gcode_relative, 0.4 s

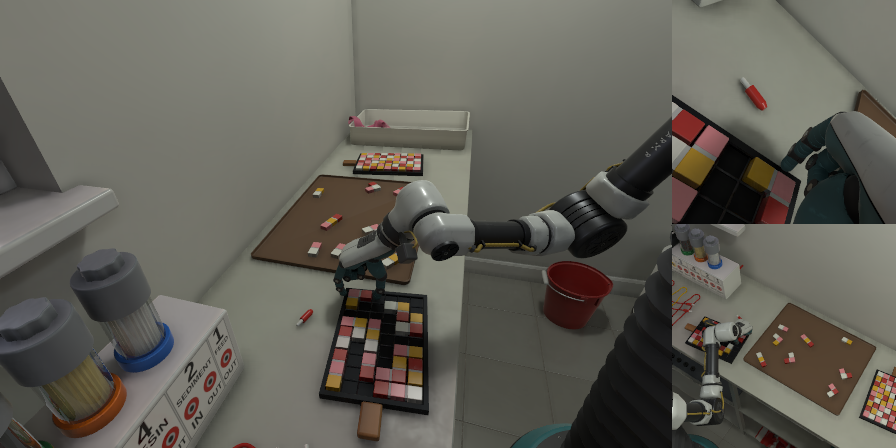R 517 -375 28, 3 0 -100, 88 -47 3, 35, tips 15 12 124, 15 80 126, 7 44 64, -10 43 56, -22 41 51. Base. Camera 678 130 526, -20 -82 -53, -96 28 -7

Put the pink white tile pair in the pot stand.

G91 G1 X-0.2 Y-0.5 Z10.2 A0.0 B0.0 C0.0 S35.0
M100 (middle) 0.0 -0.4 6.5
M100 (ring) 1.1 -2.7 6.5
M100 (little) -0.3 -1.9 7.1
